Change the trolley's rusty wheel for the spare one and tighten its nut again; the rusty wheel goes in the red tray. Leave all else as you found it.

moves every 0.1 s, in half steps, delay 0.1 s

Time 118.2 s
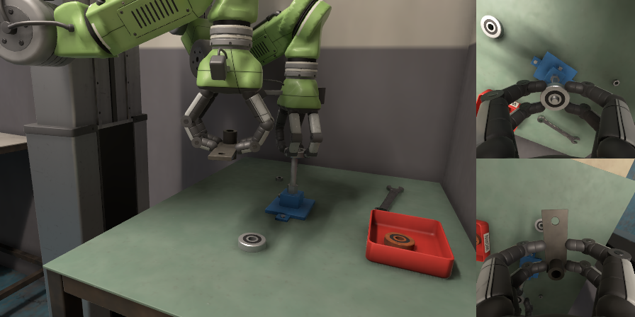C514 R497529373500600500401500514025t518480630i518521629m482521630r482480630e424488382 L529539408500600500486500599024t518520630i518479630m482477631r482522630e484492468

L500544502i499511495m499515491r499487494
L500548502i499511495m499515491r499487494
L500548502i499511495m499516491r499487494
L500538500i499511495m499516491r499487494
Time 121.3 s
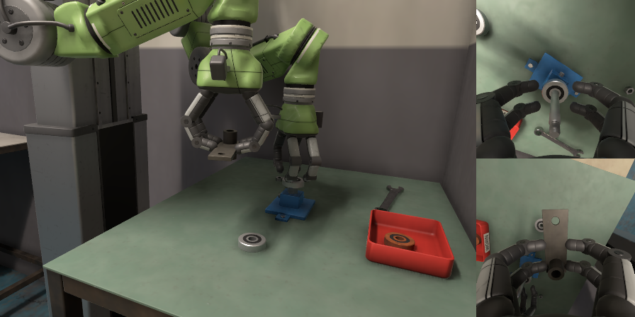C514 R497529372500600500401500514025t519480630i518521629m482521630r482480630e424488382 L529545408500600500485500599046t518531630i518469631m482469631r482531631e483493469

R511498515t500513493 L498418528500470500500
R526498530 L497444550500448500500
R544498544 L498474570502428502500
R559498559 L498508580502414502500
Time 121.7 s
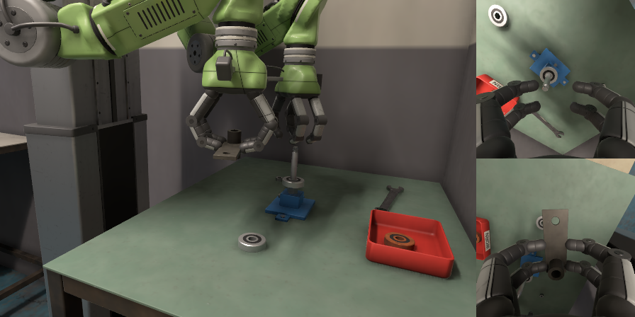C514 R500529375500600500401500514025t519480630i518521629m482521630r482480630e426489379 L529531414500600499464501593046t518531630i518469631m482469631r482531631e481487472

R572498572 L497534584500410500500e452502543
R578496576e552508493 L495556584502410500500e448524539
R578496578e542490498 L495570582502412500500e448538531
R572496572e540480504 L495578582500412500500e447542523
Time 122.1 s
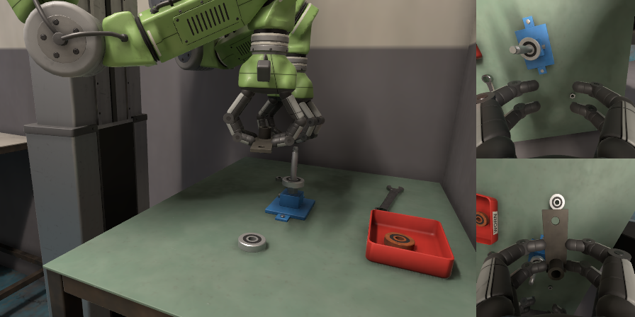C514 R514529389500600500401500514025t519480630i518521629m482521630r482480630e442491375 L528537431499600499416500554046t518531630i518469631m482469631r482531631e471487481

R563496562 L495580582500412500500
R546496545 L496578580502414500500
R529496528 L496574576502418498500
R513498513 L495560560502434498500
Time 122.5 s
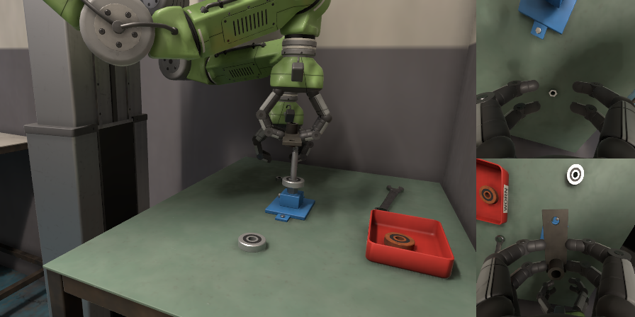C514 R527529402499600499401499514025t519480630i518521629m482521630r482480630e457487378 L528553448499600499400499493046t518531630i518469631m482469631r482531631e460493484

L494540542502454498500
R500498500502500498500 L497520522500476498500
hold
hold
